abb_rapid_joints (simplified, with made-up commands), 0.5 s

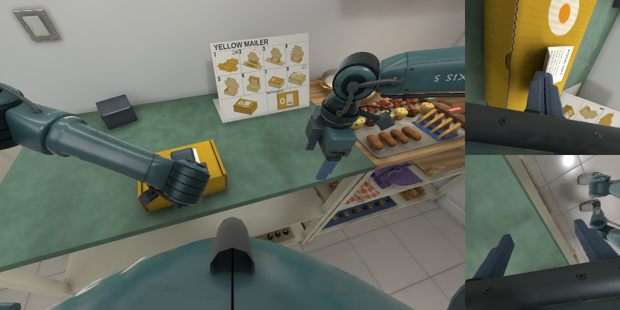R joints 117 46 -123 114 -78 72 -30, 414 -204 162, 0 -1 -100, -100 -1 0, 84. L joints 89 27 -114 128 -143 98 36, 425 122 106, 67 23 -71, 67 23 70, 0. Torso joints 452. Base. Head 0 48. Camera 108 0 519, 67 0 -74, 0 -100 0
T_ROB_R: MoveAbsJ [117.1,46.4,-122.8,114.1,-77.7,72.0,-29.9], v10, fine, tool0;
T_ROB_R: g_MoveTo 84.0;
T_ROB_L: MoveAbsJ [88.8,27.0,-113.7,127.7,-143.1,98.0,36.1], v10, fine, tool0;
T_ROB_L: g_MoveTo 0.1;
Set_torso [452.4];
Set_base [0.0,0.0,0.0];
Set_head [0.0,48.0];

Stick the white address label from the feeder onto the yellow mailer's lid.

T_ROB_R: MoveAbsJ [116.8,46.3,-122.9,114.1,-78.0,71.7,-29.8], v10, fine, tool0;
T_ROB_L: MoveAbsJ [88.3,26.8,-114.3,127.4,-143.8,97.8,36.5], v10, fine, tool0;
T_ROB_L: g_MoveTo 26.1;
Set_torso [455.0];
Set_head [-0.1,47.8];
